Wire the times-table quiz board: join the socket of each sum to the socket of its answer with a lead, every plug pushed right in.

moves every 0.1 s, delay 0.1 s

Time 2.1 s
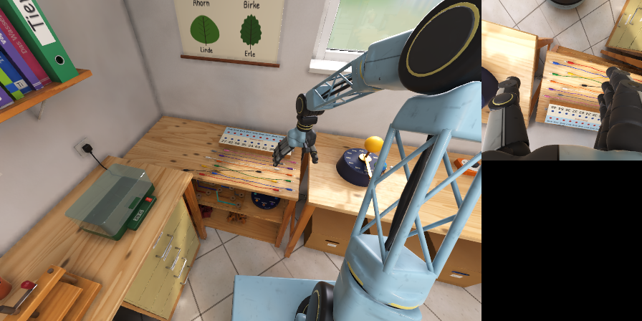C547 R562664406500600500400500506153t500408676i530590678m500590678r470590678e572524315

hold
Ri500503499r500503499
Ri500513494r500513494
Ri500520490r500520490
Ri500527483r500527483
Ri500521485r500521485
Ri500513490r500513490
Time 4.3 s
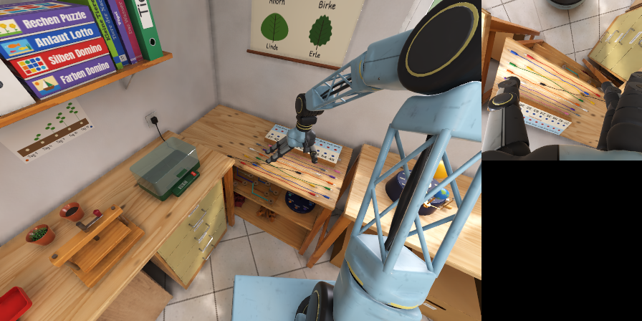C547 R562664406500600500400500506153t500407676i530622659m500590678r470622659e574524315

R499500500 B500500580
B500500580
B500500580
B500500578
B500500576
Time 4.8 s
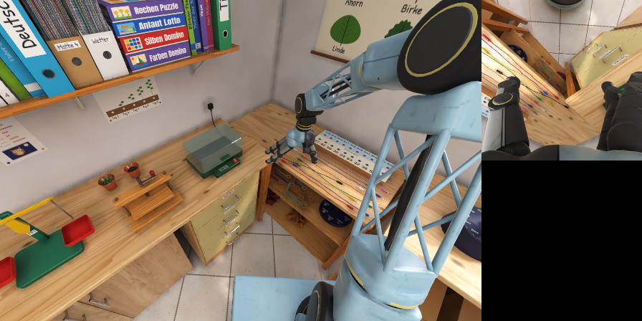C547 R562664406500600500400500506153t500407676i530622659m500590678r470622659e574524315

B500500572
B500500568
B500500562
R501499499 B500500555
B500500547
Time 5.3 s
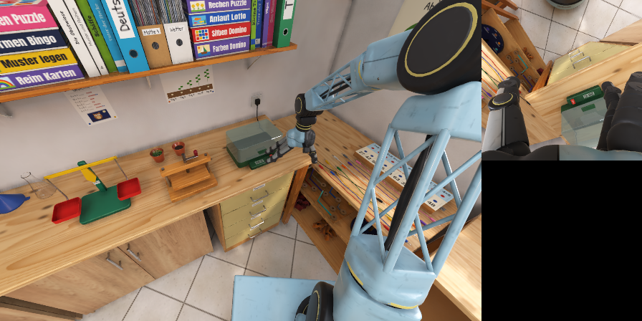C547 R562664406500600500400500506153t500407676i530622659m500590678r470622659e574524315

R501500500 B500500540
R501500500 B500500532
R501500500 B500500522
B500500513
R502500500 B502500504
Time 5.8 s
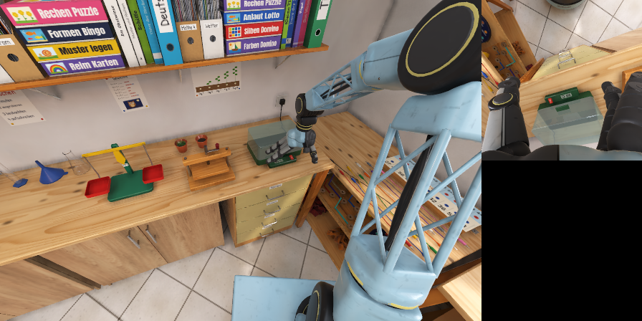C547 R562664406500600500400500506153t500407676i530622659m500590678r470622659e573524315

B508500495
B519500486
B530499478
R501501502 B541499471
B550498466
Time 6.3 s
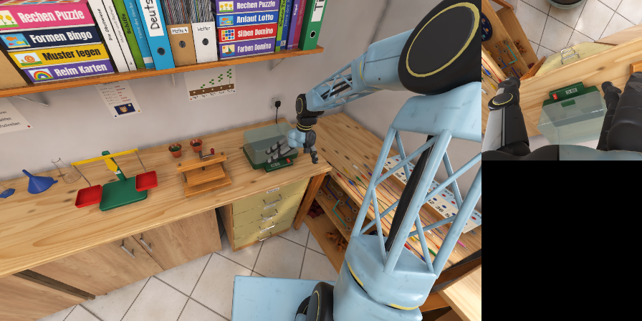C547 R563664406500600500400500506153t500407676i530622659m500590678r470622659e572524313

B558498461
R501501501 B564497457
B568497454
B569497453
B569497454
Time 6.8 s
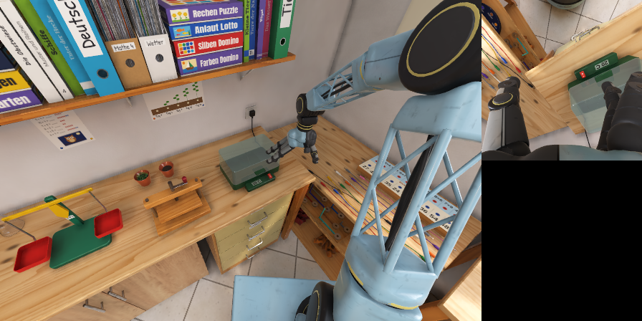C547 R563664406500600500400500506153t500407676i530622659m500590678r470622659e571524312

B567497455
B562497458
B555498463
B547498469
B538499475
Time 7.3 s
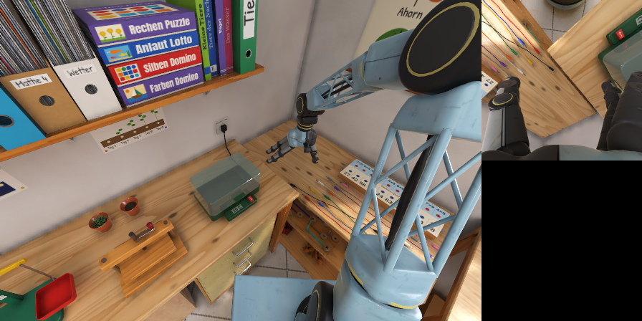C547 R562664406500600499400500506153t500407676i530622659m500590678r470622659e572524313

B527499482
R499499499 B515500490
B505500494
R499499498 B501500489
B500500476
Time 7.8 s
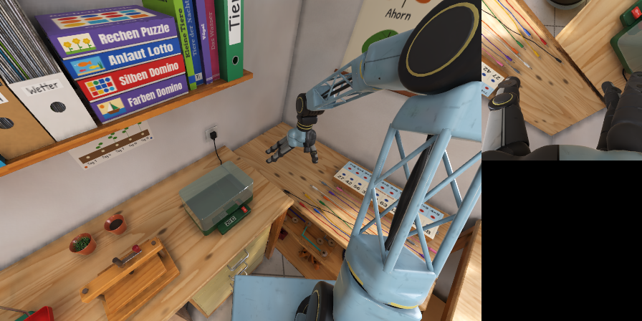C547 R562664406500600499400500506153t500407676i530622659m500590678r470622659e573524315

B500500463
R502500500 B499500452
B499500443
B499500435
R501500500 B500500430
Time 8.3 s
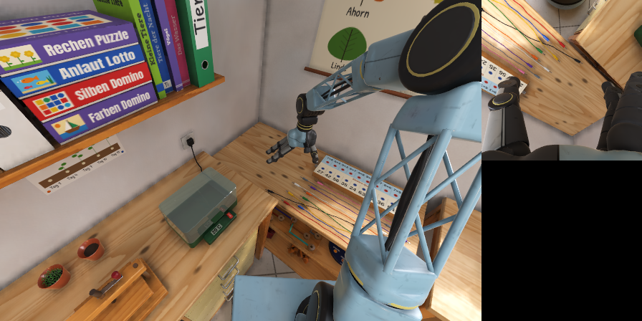C547 R563664406500600500400500506153t500407676i530622659m500590678r470622659e571524316

R501500500 B500500426
B500500425
B500500426
B500500429
B500500435
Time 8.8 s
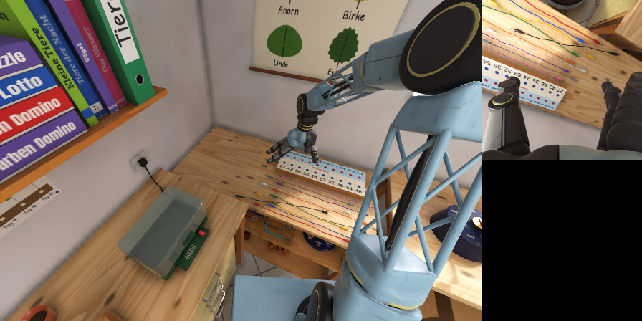C547 R563664406500600500400500506153t500407676i530622659m500590678r470622659e571524316

B500500443
B500500453
R499500500 B500500464
B500499477
R498500500 B500499490
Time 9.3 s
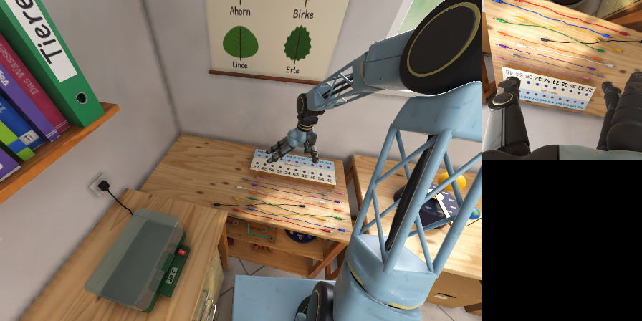C547 R563664406500600500400500506153t500407676i530622659m500590678r470622659e572524315

hold
hold
hold
hold
R500509500500501501500t500503500i500502498m500497500r500502498 B500500500
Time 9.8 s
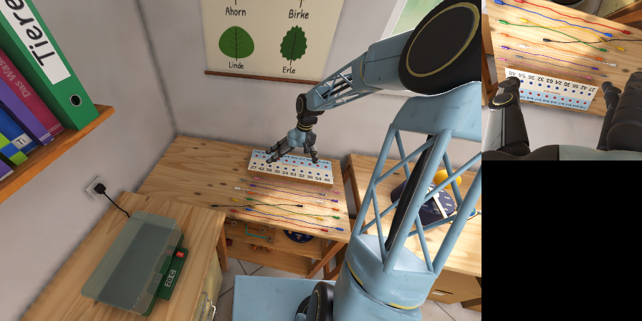C547 R562664406500600500400500506153t500407676i530622659m500590678r470622659e572524315

R500518500499503503500t500507500m500494500
R502523500499508507500t500509500m500491500
R502523500500514511500t500510500m500490500
R503522499501520514500t500510499m500490499
R503522499501522515500t500508499m500490499
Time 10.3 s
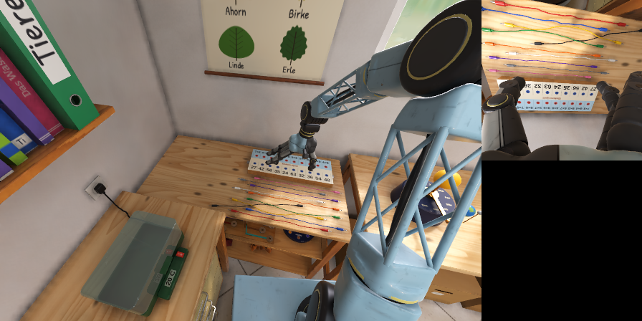C547 R562674406488599500403489520136t500419676i530621660m500578679r470621660e578528320

R504521500501523515500t500507500m500490500
R503520499501524514500t500506500m500490500
R503518499501526513500t500507500m500489500
R503517499500526511500t500508500m500489500
R503517498500527510500t500508499m500489500
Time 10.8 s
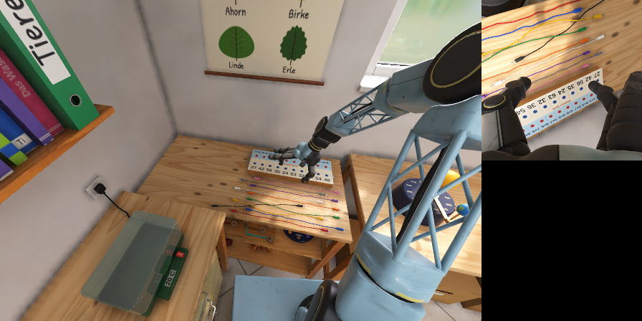C547 R563684406467594511426467559109t500430676i530621660m500561678r470621660e591533321

R503517498499527509500t500508499m500489500
R505516498499527508500t500508500m500489499
R504515498498527507500t500509500m500489493
R503515498497527505500t500509500m500489488
R504515499496527504500t500510500m500490485
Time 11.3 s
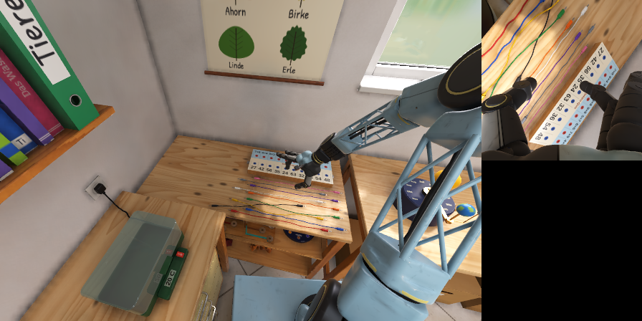C547 R565693406463589526468462587079t500441676i530621660m500543673r470621660e600537320

R504515498496528503500t500509499m500491489
R505514499496528502500t500510494m500491494
R505513498496527501500t500511489m500490498
R505513499496527501500t500511486m500489500
R505513498496528501500t500510487m500490500
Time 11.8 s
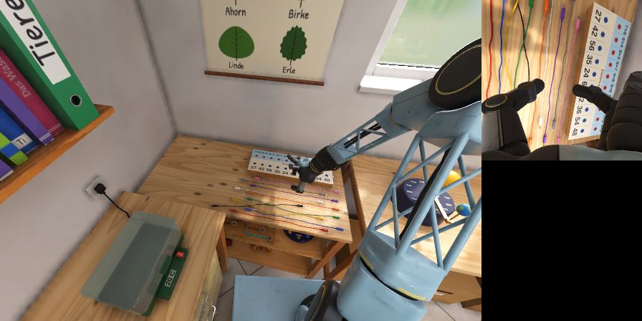C547 R568700405474590534516469594046t500458668i530621660m500527660r470621660e599538323

R506513498497528501500t500509492m500495500
R507512499498527501500t500507497m500497500
R507511498498527501500t500506500
R508510499499528502500t500505501e510509505
R508510498500528502500t500506501m500499500
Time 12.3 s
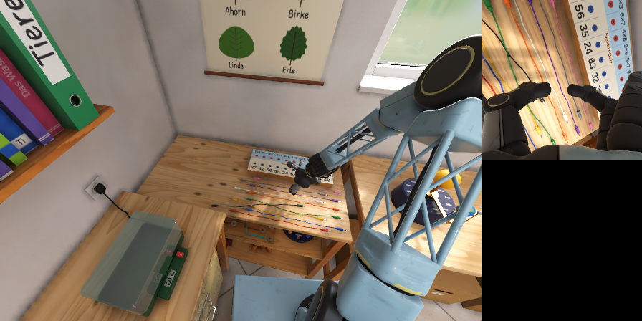C547 R571707404490592539561475575026t500470658i530621660m500520660r470621660e596540327

R511510498501528502500t500506500
R510508498503528502500t500505500
R510508498504527503500t500500499m500499499
R512507498505527503500t500502499i500502498m500495498r500502498
R512507499505527503500t500501500i500503497m500501500r500503497
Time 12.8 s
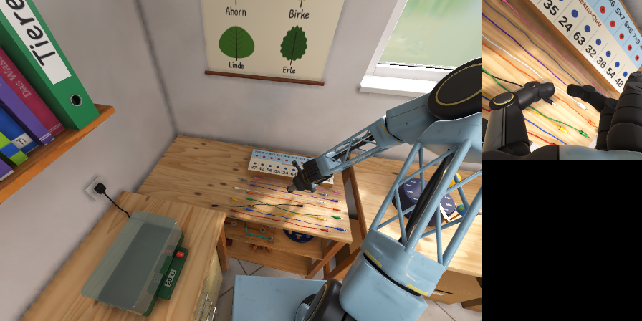C547 R577711404507590543591477534020t500476658i530621660m500518660r470621660e609548329

R511506498506527503500t500501500m500499500e523521504
R512505498507527503500t500502500i500505496m500502501r500505496e524523503
R514504498509526504500t500502500
R513503498510526504500
R512502498510526504500i500501499r500501499
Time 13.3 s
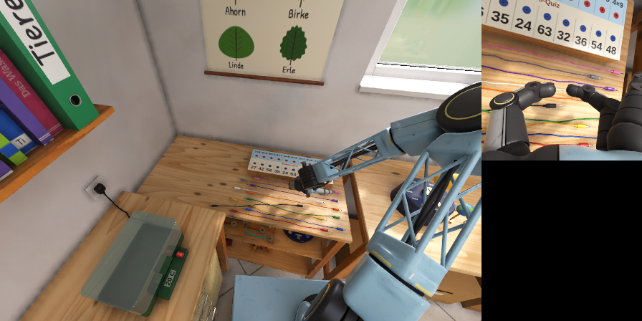C547 R584714403522586546597483484017t500478658i530624657m500518660r470624657e621559330

R513502498510526503500
R514502498511525503500
R515502498511525501500e509522510
R516501498509526499500e503521514
R516501499507526496500e495518519
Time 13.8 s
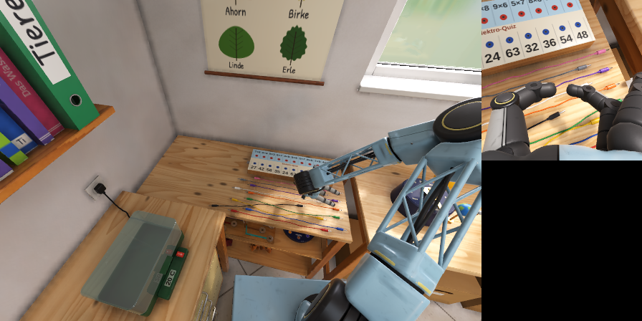C547 R592714402540579547579495439017t500478658i530625657m500518660r470625657e627569332

R517501499505526495500e489516522
R519501499502527494500e486515523
R520501499500527493500e486515522
R520502500499527493500e488516520
R521502500498527494500e490517518
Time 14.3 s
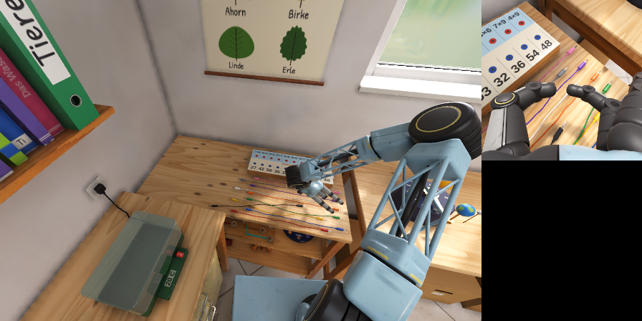C547 R602715400565572526542494410017t500479658i530625657m500518660r470625657e624578342

R522503500496526496500e495518514
R522505499496526498500
R521509500496525499500
R519512500496522501500
R513514501497516501500
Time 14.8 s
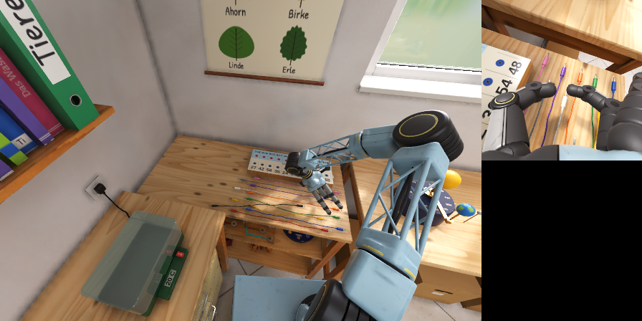C547 R614718399571569489497488401017t500479658i530625657m500518660r470625657e623587348

R507514500498511501500
R502509500
hold
R500500500500500500500
R500500500
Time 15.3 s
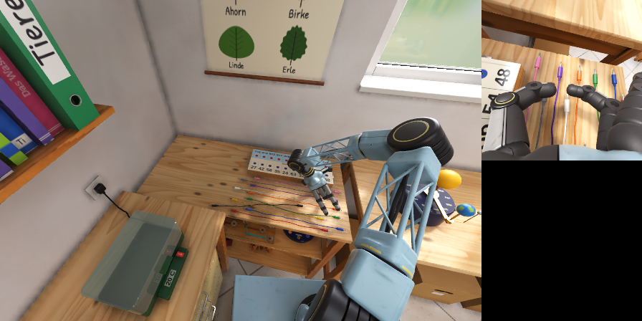C547 R617722399568570478484485403017t500479658i530625657m500518660r470625657e623594351

hold
hold
hold
hold
R505504499
R511508497
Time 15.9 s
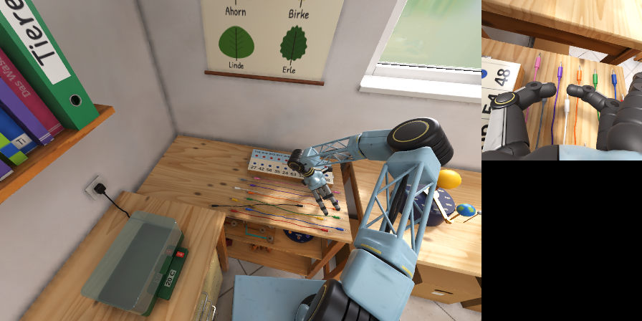C547 R617723399568570477483485403017t500479658i530625657m500518660r470625657e623594351

R518514495500500501500e512509494
R521517494e514511493
R521520494e512512495
R518519496500499500500e509512497
R511516497
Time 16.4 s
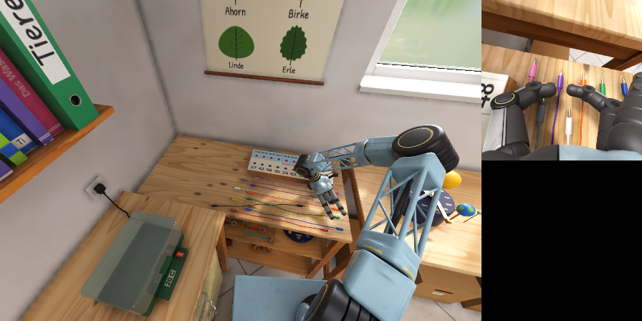C547 R626731396567570477483484403017t500479658i530625657m500518660r470625657e628599348

R506511498
R503505499
hold
hold
Rt500503500m500497500
Rt500505500m500495500
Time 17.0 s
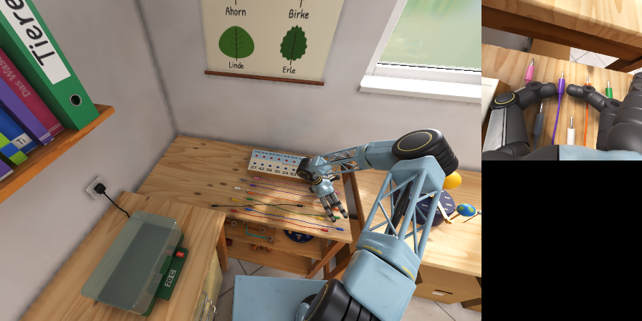C547 R629735396568570478484484402017t500479657i530625657m500518660r470625657e630602348

Rm500495500
Rt500504500m500495500
Rt500503500m500495500
Rt500503500m500495500
Rt500501499i500499501m500496498r500499501
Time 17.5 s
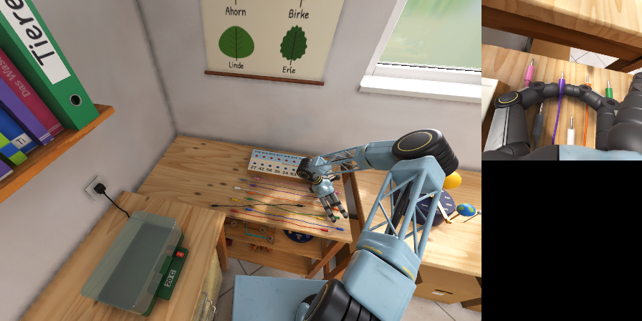C547 R629735396568570478484484403006t500484658i530625657m500512660r470625657e630602348

Rt500506496i500495504m500487492r500495504
Rt500512492i500493506m500480486r500493506
Rt500513491i500493506m500478484r500493506
Rt500512493i500492506m500480487r500492506
Rt500508496i500492506m500486492r500492506
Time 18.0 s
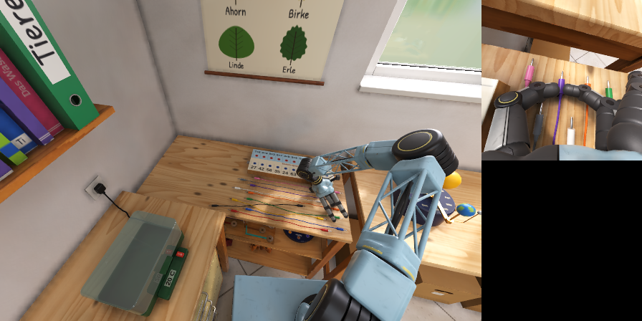C547 R629735396568570478484484403005t500484658i530620661m500512661r470620661e630602348

Ri500492506r500492506
Rt500509495i500492505m500484490r500492505
Rt500510494i500493505m500482489r500492505
Rt500511493i500495503m500480487r500492505
R501496500t500513492m500478485r500492505
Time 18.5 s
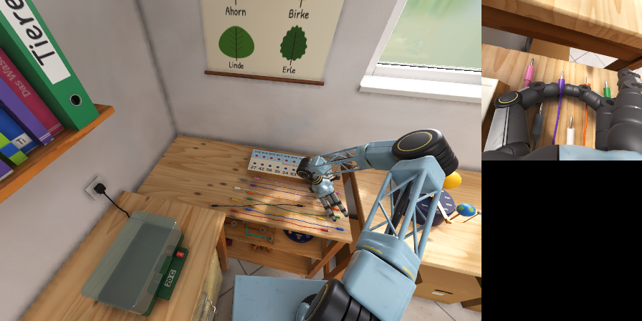C547 R629735396567570477484483403005t500484658i530607671m500512661r470613667e630602348

R501486500t500515491i500500499m500476483r500492505
R500473501504500502500i500499500r500492505
R498461502508500506500t500511493i500496502m500480487r500492505
R496455506512500511500t500509495i500493504m500484490r500492504e519457462
R492455512516501515500t500510494i500494503m500482489r500495502e524460454
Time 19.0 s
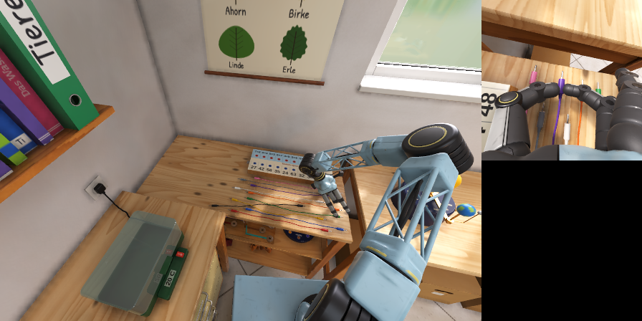C547 R629725396565574481485488402005t500484658i530603673m500512661r470602673e632592342

R487462519518502519500t500512493m500480487e527470452
R483471524518504523500t500513492m500478485r500497501
R481481528517505526500t500514491i500498500m500476483
R481489530516506528500
R481495529515506529500i500498500e536528465
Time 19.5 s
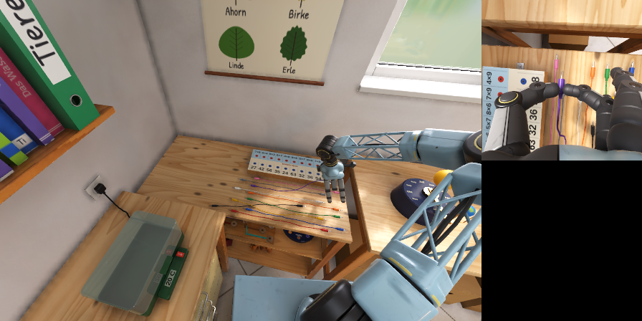C547 R621708407536593504479512403005t500484658i530596676m500512661r470595676e645580320

R482498529514507530500e538540466
R483501528513508531500e537550468
R484503529513508532500e533555471
R484506529512508532500e525549477
R485509529512509532500e518543484
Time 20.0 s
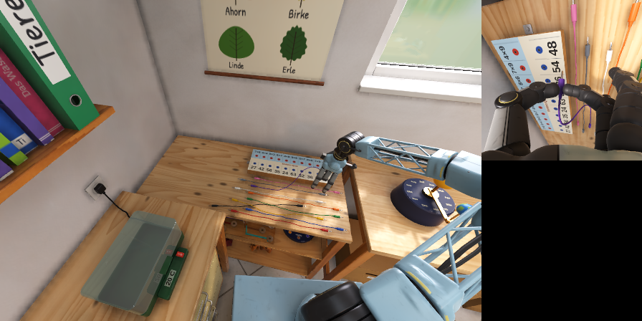C547 R610706422488596525458518411005t500484658i530594676m500512661r470595676e661599305

R488512529510509530500e514544489
R492515527509509527500e512549491
R496518522507508522500e510555492
R499518517505505515500e507553494
R500514510503503508500e503536498
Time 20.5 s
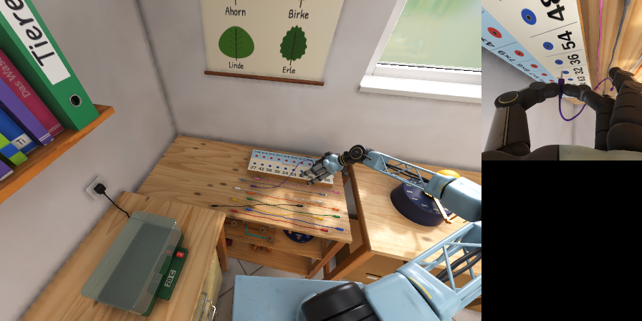C547 R604712437451575544438506422004t500484658i530594676m500512661r470595676e667621301

R500507505t500513492m500478485e501516499
Rt500510494i500498501m500483489r500497501
Rt500507496m500488493
Ri500499501r500499501
Ri500501500r500501500
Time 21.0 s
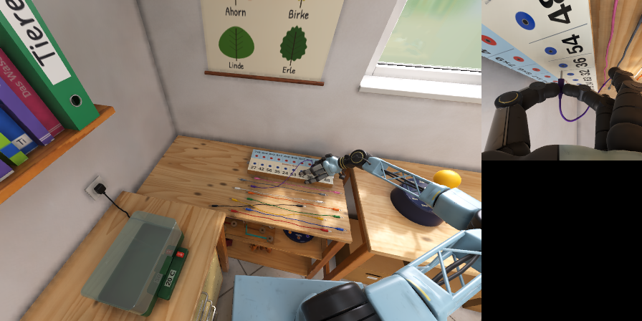C547 R605716439447571547436503423004t500484658i530593677m500511661r470593677e668631300

hold
hold
hold
hold
hold
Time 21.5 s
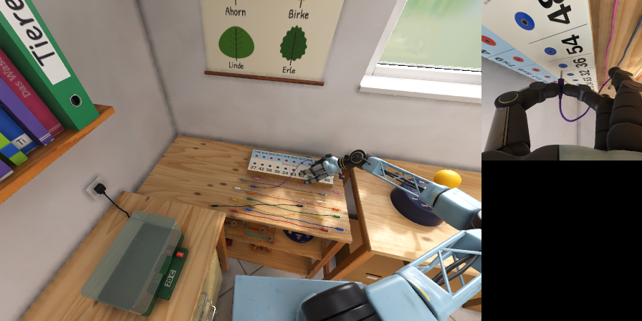C547 R604716439447571547436503423004t500484658i530594677m500511661r470593677e668631300

R500501500500500501500
R500502499501501503500
R500503499502501504500
R500503499502501505500
R500504499501501504500
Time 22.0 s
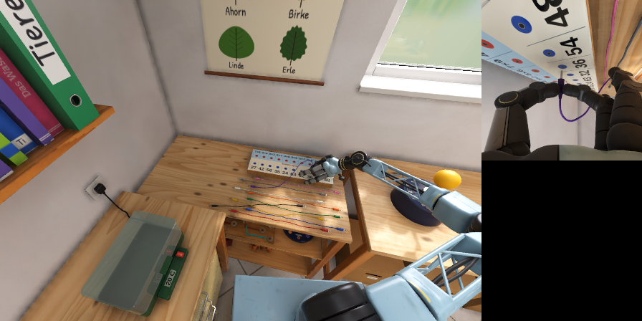C547 R604716439446568549435502424004t500484658i530594677m500512661r470593677e669634298

R500504499
R499504499
R499504500
R500503500
R500502500
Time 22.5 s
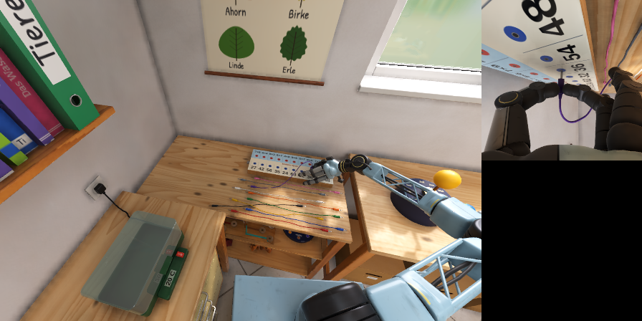C547 R604718439444566550434501425005t500484658i530594677m500512661r470593677e669639297

R500503500
R500504500
R500504500
R500504500t500508495i500501500m500486491r500501499
R500505500t500510494m500484489
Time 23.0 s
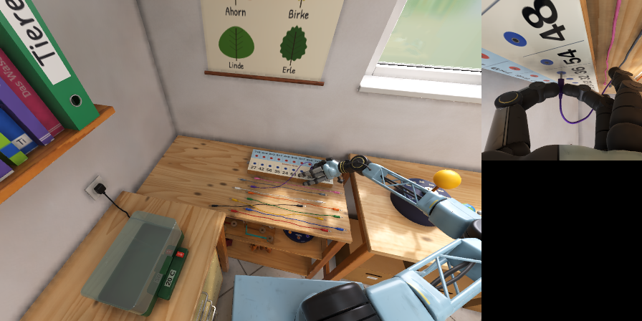C547 R604720439444566550434501425005t500484658i530594677m500512661r470593677e669640297

R500506499t500511493m500481488
Rt500513492m500479486
Rt500514491m500477484
Rt500515491
hold
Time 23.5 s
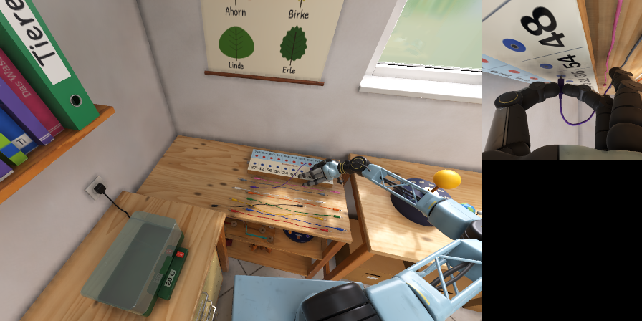C547 R605721439444566550434501425005t500484658i530595677m500512661r470594676e669641297

hold
hold
hold
R500500500
hold
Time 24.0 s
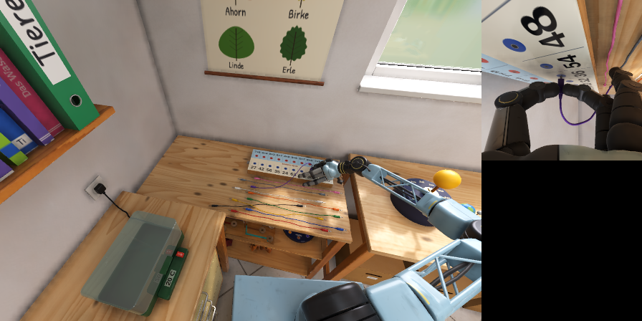C547 R605721439444566550434501425005t500484658i530595677m500512661r470594676e669641297

hold
hold
hold
Rt500508495m500486492
Rt500501499m500498499
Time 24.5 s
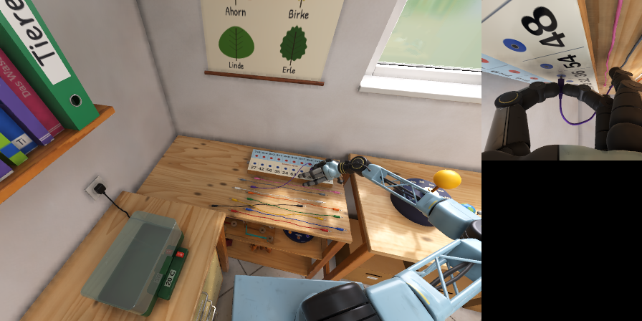C547 R605721439444566550434501425004t500484658i530595677m500512661r470594676e669641297

Rt500499500m500501500
hold
Rt500498500m500502500
Rt500498500m500502500
Rt500495500i500504498m500505500r500504498
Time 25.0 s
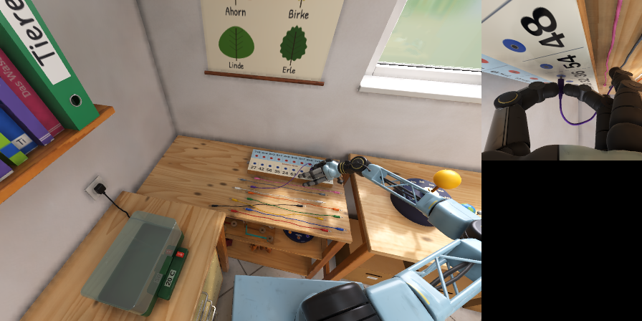C547 R605721439444566550434501425007t500483658i530595677m500513661r470594676e669641297

Rt500497500i500516491m500505500r500515492
Ri500517491r500517491
Ri500516490r500520488
R499498500499500500500i500514489m500500499r500516489
R498494501497500500500i500511491r500511491
